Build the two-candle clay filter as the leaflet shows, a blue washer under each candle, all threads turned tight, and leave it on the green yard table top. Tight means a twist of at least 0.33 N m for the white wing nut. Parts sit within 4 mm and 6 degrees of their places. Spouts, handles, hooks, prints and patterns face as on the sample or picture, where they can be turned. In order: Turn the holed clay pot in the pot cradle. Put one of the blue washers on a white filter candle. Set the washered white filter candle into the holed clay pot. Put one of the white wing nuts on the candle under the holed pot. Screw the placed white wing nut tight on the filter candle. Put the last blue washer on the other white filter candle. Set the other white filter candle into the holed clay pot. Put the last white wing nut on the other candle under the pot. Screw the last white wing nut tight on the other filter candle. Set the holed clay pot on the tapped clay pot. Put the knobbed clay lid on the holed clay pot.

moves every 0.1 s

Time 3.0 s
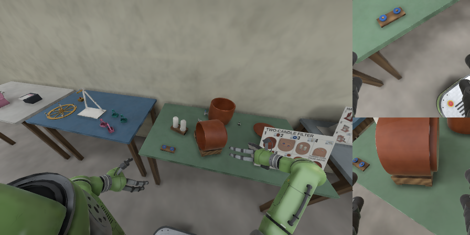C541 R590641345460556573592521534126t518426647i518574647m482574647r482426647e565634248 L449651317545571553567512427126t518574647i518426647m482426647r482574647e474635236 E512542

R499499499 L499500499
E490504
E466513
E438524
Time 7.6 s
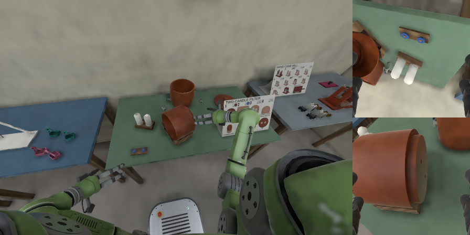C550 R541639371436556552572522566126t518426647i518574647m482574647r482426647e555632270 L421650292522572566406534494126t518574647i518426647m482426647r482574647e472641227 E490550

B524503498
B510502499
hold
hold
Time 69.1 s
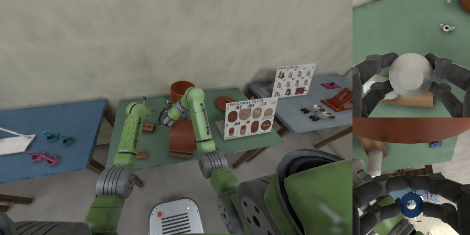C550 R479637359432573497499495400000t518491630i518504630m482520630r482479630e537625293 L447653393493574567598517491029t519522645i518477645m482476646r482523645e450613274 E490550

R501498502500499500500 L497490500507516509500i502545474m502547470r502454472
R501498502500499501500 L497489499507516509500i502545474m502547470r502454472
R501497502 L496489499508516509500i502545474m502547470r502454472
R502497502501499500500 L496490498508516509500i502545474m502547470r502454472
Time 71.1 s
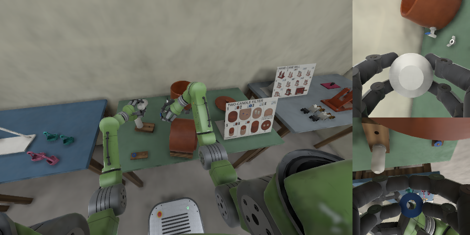C550 R481634365431572494506497400000t518491630i518504630m482520630r482479630e538621300 L444635389536534587523587456029t519522645i518477645m482476646r482523645e442626261 E490550

L500499499i502545474m502547470r502454472
R500500499500499501500 Li502545474m502547470r502454472
Rt500501499 Li502545474m502547470r502454472
R501499499500500500500 Li502545474m502547470r502454472
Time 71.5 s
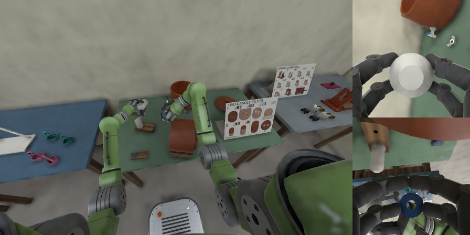C550 R481634365430571493506497400000t518491630i518504630m482520630r482479630e538621300 L443635389536534587523587456029t519522645i518477645m482476646r482523645e442626262 E490550

Li502545474m502547470r502454472
Ri500498498 Li502545474m502547470r502454472
L501498498502502501500i502545474m502547470r502454472
R500499500 L500496497505506505500i502545474m502547470r502454472
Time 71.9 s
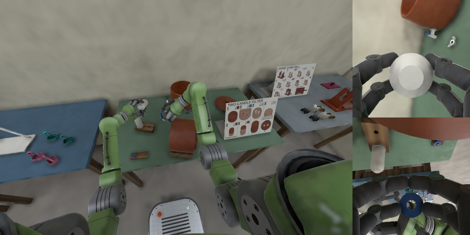C550 R481634365431572493506497400000t518491630i518504630m482520630r482479630e538621300 L444635389537534587522587457029t519522645i518477645m482476646r482523645e442626262 E490550

R501498502500499500500 L500494495509510509500i503545474m502547469r502454472
R501498502i500498499 L499493494512511510500i503545474m502547469r502454472
R502498502501499501500 L500494493512512510500i503545474m502547469r502454472
R502498502501499501500 L500493493512512510500i503545474m502547469r502454472
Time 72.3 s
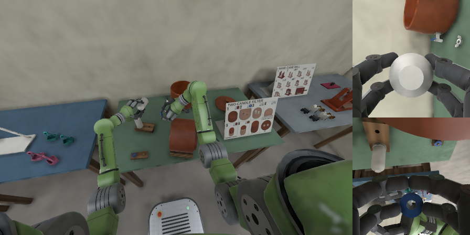C550 R481634366430571493508497400000t518491630i518504630m482520630r482479630e538620301 L444632387547526584501595470029t519522645i518477645m482476646r482523645e440628262 E490550

R502497502 L500493493512512510500i503544474m502547469r502454472
R501497501500499500500 L500494493513511510500i503544474m502547469r502454472
R501498501 L500494493513511510500i503544474m502547469r502454472
R501498502500499500500 L500494493513511510500i503544475m502547470r502454472
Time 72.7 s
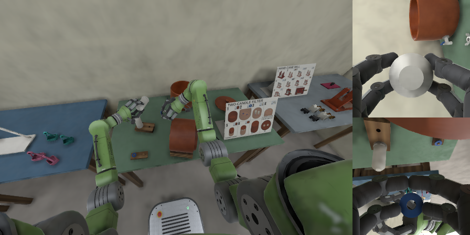C550 R482633367430571492509497400000t518491630i518504630m482520630r482479630e538619302 L444630384558519580483598489029t519522645i518477645m482476646r482523645e438630263 E490550

R502498502501499500500 L501494493513511510500i503544475m502547470r502454472
R502498502501499501500 L501495493513511510500i503544474m502547469r503454472
R502498501500499501500 L501496493513511510500i503544474m502547469r503454472
R502498501500499500500 L501495493514511510500i503544474m502547469r503454471
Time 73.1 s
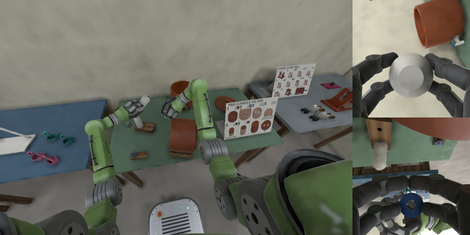C550 R482632369430571491510498401000t518491630i518504630m482520630r482479630e538618304 L444628381567513573469594511029t519522645i518477645m482476646r482523645e435630266 E490550

R502498502501499500500 L501495493514510509500i503544474m502547469r503454471
R501498502 L501496492514510509500i503544474m502547469r503454471
R501497501500499501500 L501496492514510509500i503544474m502547469r503454471
R502497501 L501495493514510509500i503544474m502547469r503454471
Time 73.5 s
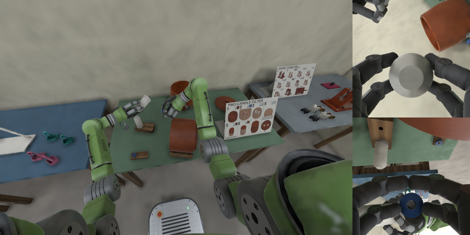C550 R483632370430570490512498401000t518491630i518504630m482520630r482479630e538617305 L445627378576509564460585535029t519522645i518477645m482476646r482523645e433630269 E490550

R502498502500499500500 L501496493514510509500i503544474m502547469r503454471
R502498502 L501496493514510509500i503544474m503547469r503454471
R502498502501499500500 L501496493514510509500i503544475m503547469r503454472
R502498501 L501496493514510509500i503544475m503547469r503454472
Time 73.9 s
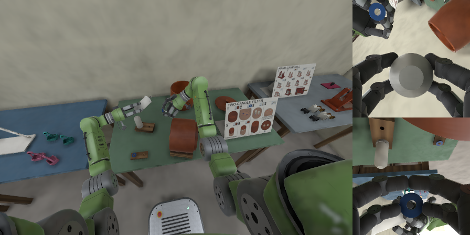C550 R483631371430570490513499401000t518491630i518504630m482520630r482479630e539616306 L445625376584507554457570557029t519522645i518477645m482476646r482523645e430628273 E490550

R502498501500499501500 L502497493514510509500i503544474m503547469r503454471
R502497501500499501500 L502496493515510509500i503544474m503547469r503454471
R502498502 L502496493515510509500i503544474m503547469r503454471
R502498501500499500500 L501496493515510509500i503544475m503547469r503454472
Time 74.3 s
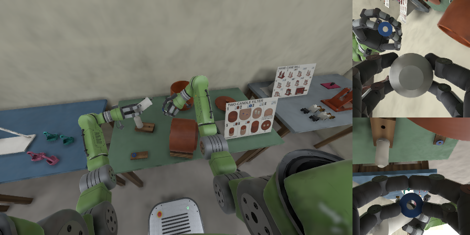C550 R484631372429570489514499401000t518491630i518504630m482520630r482479630e539615307 L446624373590508543459550576029t519522645i518477645m482476646r482523645e427626277 E490550

R502498501500499500500 L501497493514510509500i503544475m503547469r503454472
R501497501501499500500 L502497493514510508500i503544475m503547469r503454472
R501498501 L503497494515510508500i503544474m503547469r503454471
R501498501500499501500 L503497494515510508500i503544474m503547469r503454471
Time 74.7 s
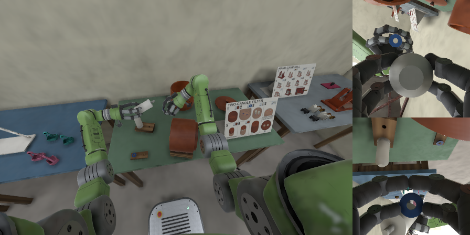C550 R484630373429570489516499401000t518491630i518504630m482520630r482479630e539614308 L447624370594511532466527590029t519522645i518477645m482476646r482523645e425623282 E490550

R501497501500499501500 L504497495514510508500i503544475m503547469r503454472
R501497501 L506498495514510508500i503544475m503548469r503454472
R500497501501499500500 L507499496513510508500i503544475m503548469r503454472
L506499497511508507500i503544475m503548469r503454472
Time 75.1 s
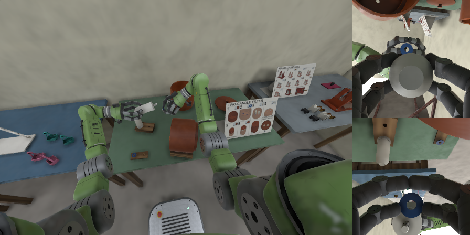C550 R484629374429569488517500401000t518491630i518504630m482520630r482479630e539613310 L449624368596517521478506597029t519522645i518477645m482476646r482523645e424620286 E490550

R500498500500499500500 L504499497508506505500i503544475m503548469r503454472
L503499498504503503500i503544475m503548469r503454472
Li503544475m503548469r503454472
R501499498 Li503544475m503548469r503454472
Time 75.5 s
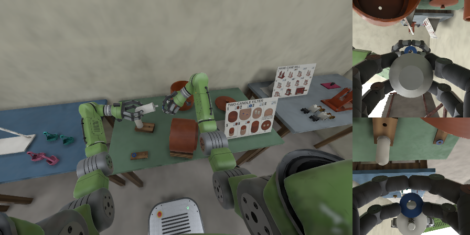C550 R484629374429569487518500402000t518491630i518504630m482520630r482479630e539612310 L450624368596519518482500598029t519522645i518477645m482476646r482523645e424619288 E490550

Li503544475m503548469r503454472
Li503544475m503548469r503454472
Li503544475m503548469r503454472
Li503544475m503548469r503454472
Lt499469486i503544475m503548469r503454472
Li503544475m503548469r503454472
Li503544475m503548469r503454472
Lt499469485i503544475m503547469r503454471
Li503544475m503547469r503454471
Li503544475m503547469r503454471
Li503544475m503547469r503454471
Li503544475m503547469r503454471
Li503544475m503547469r503454471
Li503544475m503547469r503454471
Li503544475m503547469r503454471
Li503544475m503547468r503454471
Li503544475m503547468r503454471
Li503544475m503547468r503454471
Li503544475m503547469r503454471
Li503544475m503547469r503454471
Li503544475m503547468r503454471
Li503544475m503547468r503454471
Li503544475m503547468r503454471
Li503544475m503547468r503454471
Li503544475m503547468r503454471
Li503544475m503547468r503454471
Li503544475m503547468r503454471
Li503544475m503547468r503454471
Li503544475m503547468r503454471
Li503544475m503547468r503454471
Li503544475m503547468r503454471
R499495498 Li503544475m503547468r503454471
R496490498500499500500 Li503544475m503547468r503454471
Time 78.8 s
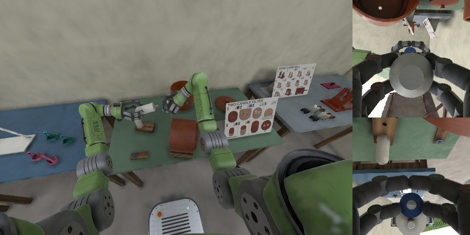C550 R483628374429569487518500402000t518491630i518504630m482520630r482479630e539612310 L450624368596519518482500598029t519522645i518477645m482476646r482523645e424619288 E490550

R493486498 L500499498i503544475m503547468r503454471
R492484499500499500500 Li503544475m503547468r503454471
R492486498500499500500 Li503544475m503547468r503454471
R492490498 Li503544475m503547468r503454471
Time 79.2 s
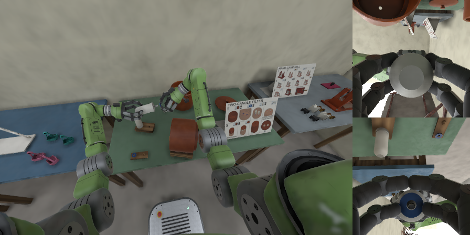C550 R480623374430570486519499402000t518491630i518504630m482520630r482479630e537609312 L449624368596519518482500598029t519522645i518477645m482476646r482523645e424619287 E490550

R493495497 Li503544475m503547468r503454471
R494498497 Li503544475m503547468r503454471
R494500497 Li504544475m503547468r503454471
R494501498 Li504544475m503547468r503454471
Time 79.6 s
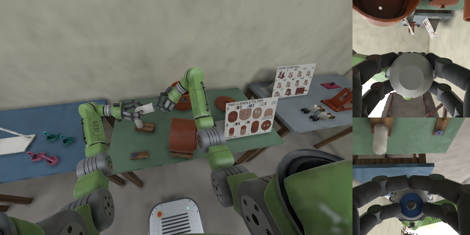C550 R477622373430569486519499402000t518491630i518504630m482520630r482479630e535608312 L449624368596519518482500598029t519522645i518477645m482476646r482523645e424619287 E490550

R493501497 Li504544476m503547469r503454471
R492501497 Li504544476m503547469r503454471
R493501497 Li504544476m503548469r503454471
R496500498 Li504544475m503548468r503454471
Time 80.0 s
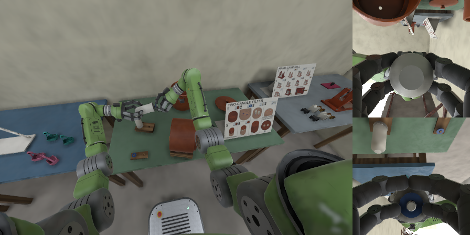C550 R474623372430570486519499402000t518491630i518504630m482520630r482479630e534609312 L450624368596519518482500598029t519522645i518477645m482477646r482523645e424619287 E490550

R498500498 Li504544475m503548468r503454471
Ri500497499 Li504544476m503547469r503454471
Li504544476m503547469r503454471
Li504544476m503548469r503454471
Li504544476m503548469r503454471
Li504544476m503548469r503454471
R502498498 Li504544476m503548469r503454471
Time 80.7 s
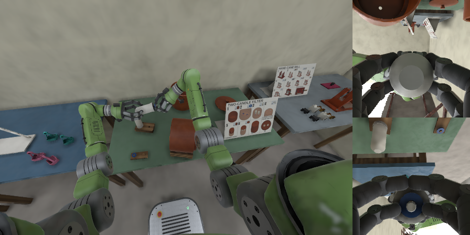C550 R473623372429569486519499402000t518491630i518504630m482520630r482479630e534609312 L449624368596519518482500598029t519522645i518477645m482477646r482523645e424619287 E490550

Lt498469486i504544476m503548469r504454471
Li504544476m503548468r504454471
Li504544476m503548468r504454471
Li504544476m503548469r504454471
Li504544476m503548469r504454471
Li504544476m503548468r504454471
Ri500498498 Li504544476m503548468r504454471
Li504544476m503548468r504454471
Ri500498499 Li504544476m503548468r504454471
Ri500498499 Li504544476m503548468r504454471
Li504544476m503548468r504454471
Li504544476m503548468r504454471
Li504544476m503548468r504454471
Li504544476m503548468r504454471
Li504544476m503548468r504454471
Rt500501500i500499499 Li504544476m503548468r504454471
Rt500495501i500507501m500501500r500500499 Li504544476m503548468r504454471
Rt500486501i500518501m500505500r500495500 Li504544476m503548468r504454471
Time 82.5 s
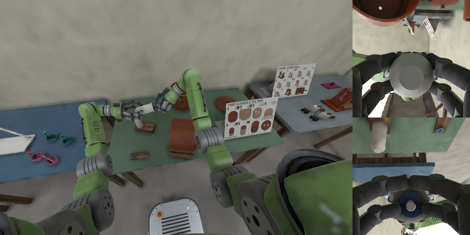C550 R473623372429569486519499402000t518490630i518505630m482520630r482479630e534609311 L449624368596519518482500598029t518523645i518477645m482477646r482524645e424619287 E490550

Rt500481501i500523500m500508500r500493500 Li504544476m503548468r504454471
Li504544476m503548468r504454471
Rt500493501i500510500 Li504543476m503548468r504454471
Rt500498500 Li504543476m503548468r504454471
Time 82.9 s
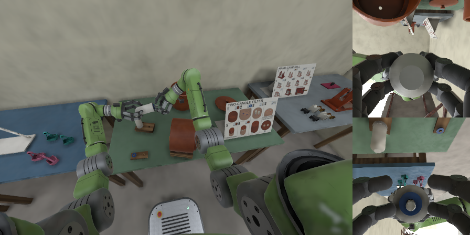C550 R473623372429569486519499402039t518472632i518527630m482527630r482473630e534609311 L449624368596519518482500598029t518523645i518477645m482476646r482523645e424619287 E490550

Rt500500499 Li504543476m503548468r504454471
Li504544476m503548468r504454471
Li504543476m503548468r504454471
Li504543476m503548468r504454471
Li504543476m503548468r504454471
Li504543476m503548468r504454471
Li504543476m503548468r504454471
Li504543476m503548468r504454471
R502499499t500505500i500496500m500496500r500504500 Li504543476m503548468r504454471
R506498500t500510500i500490500m500491500r500509500 Li504543476m503548468r504454470
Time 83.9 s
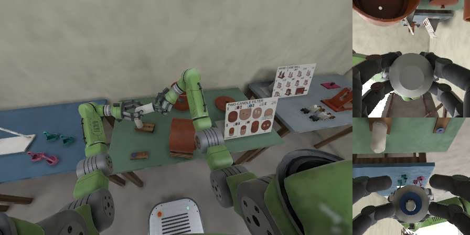C550 R474623372429569486519499402038t518473631i518527631m482527630r482473630e534609311 L449624368596519518482500598029t518523645i518477645m482476646r482523645e424619287 E490550

R511497501t500501500i500498499m500498500r500502500 Li504543476m503548468r504454470
R515497502t500506497i500489495m500490496r500510496 Li504543476m503548468r504454471
R519499503500501499500t500499500i500497500m500498500r500503500 Li504543476m503548468r504454471
R522504506499503497500t500502501i500496501m500496501r500504501 L500499497i504543477m503548468r504454471
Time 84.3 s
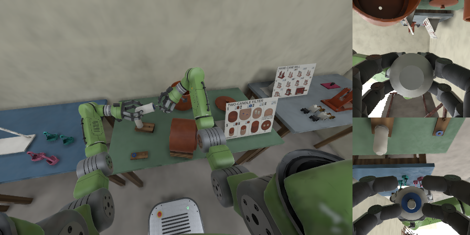C550 R479622374430570486519499402022t518480629i518518628m482519628r482482629e536608312 L449624368596519518482500598029t518523645i518477645m482476646r482523645e424619287 E490550

R525510510498507495500t500502501i500499502m500498502r500502502 L499500496i504543477m503548468r504454471
R526517514496510492500t500504501 L498500495499500500500i504543477m503548468r504454471
R527522516496513490500t500503499i500495498m500495498r500505498 L499500494i504543477m503548468r504454471
R526524516496514489500t500509495i500484492m500485492r500516492 L500500493499500501500i504543477m503548468r504454471
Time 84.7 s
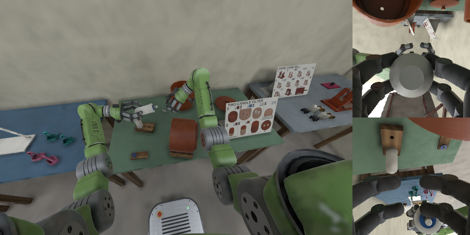C550 R490629380436576491505493400018t518482631i518516630m482517630r482484630e539608313 L449624366596520518481501598030t518523645i518477645m482476646r482523645e423619286 E490550

R525524516496515489500t500499500i500500501m500500501r500501500 L501500493499500501500i504543477m503548468r504454471
R525524515496515488500t500499501r500495502 L501500493498500501500i504543477m503548468r504454471
R524523515496514488500t500497503r500491504 L501500493i504543477m503548468r504454471
R523522514496514489500 L501501493499500501500i504543477m503548468r504454471
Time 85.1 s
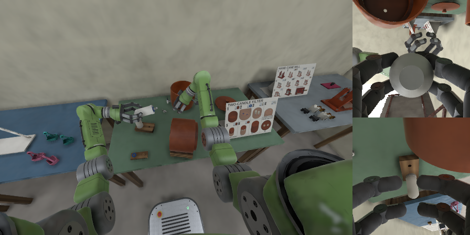C550 R500640387448585498483488402016t518483630i518515630m482515631r482485630e541610315 L449624364596521518481502598030t518523645i518477645m482476646r482523645e424620285 E490550

R522521512496513490500 L502501493i504543477m503548468r504454471
R518517509497511492500i500501500 L501500494499500500500i504543477m503548468r504454471
R513512506499508494500 L501499495499500500500i504543477m503548468r504454471
R507505503500504496500 Li504543477m503548468r504454471
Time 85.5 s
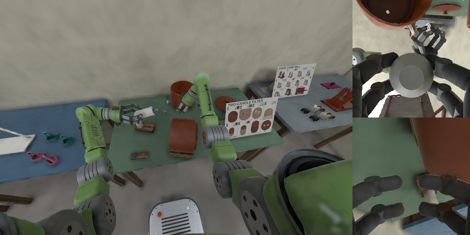C550 R508647392458591501466486407017t518483631i518516631m482516631r482484630e541610316 L449625362596522518481504598030t518523645i518477645m482476646r482523645e425622283 E490550

Li504543477m503548468r504454471
Li504543477m503548468r504454471
R500499498 Li504543477m503548468r504454471
Li504543477m503548468r504454471
Li504543477m503548468r504454471
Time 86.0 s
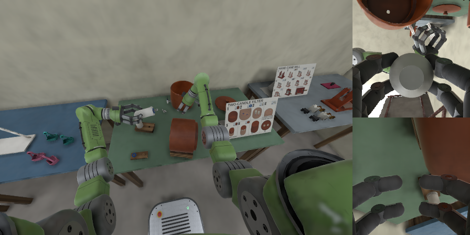C550 R509648392460592502465487407017t518483631i518517631m482516631r482483630e541610316 L449625362596522518481504598030t518523645i518477645m482476646r482523645e425622283 E490550

Li504543477m503548468r504454471 B504498505
Li504543477m503548468r504454471 B511494517
Li504543477m503548468r504454471 B522489532
Li504543477m503548468r504454471 B532485546
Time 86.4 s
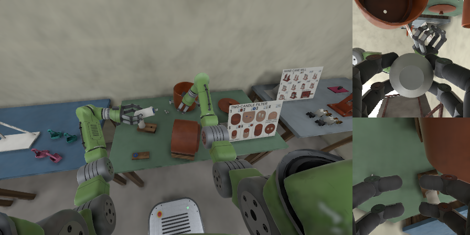C549 R509647393460592502465487407017t518483631i518517631m482516631r482483630e541610319 L449624363596522518481503598030t518523645i518477645m482476646r482523645e425622285 E490550

Li504543477m503548468r504454471 B541481557
Li504543477m503548468r504454471 B546479565
Li504543477m503548468r504454471 B548478568
Li504543477m503548468r504454471 B548478568
